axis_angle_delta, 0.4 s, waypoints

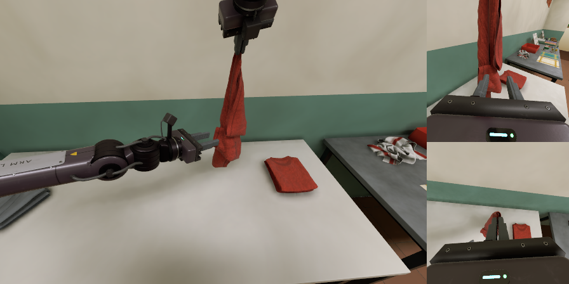R 642 -39 579, 66 2 -75, 24 -96 18, 2. L 557 37 332, 64 -74 -23, -76 -65 -1, 39. Base. Head 3 39. Camera 141 6 660, 77 4 -63, 5 -100 0

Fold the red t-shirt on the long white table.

right position: 0.0 0.0 0.0; rotation: 0.22 -0.35 -0.91 0.1; gripper: 0.0
left position: 2.6 -1.6 0.5; rotation: 0.24 0.28 -0.93 6.9; gripper: 3.6
base: 0.0 0.0 0.0
head: -0.1 0.1
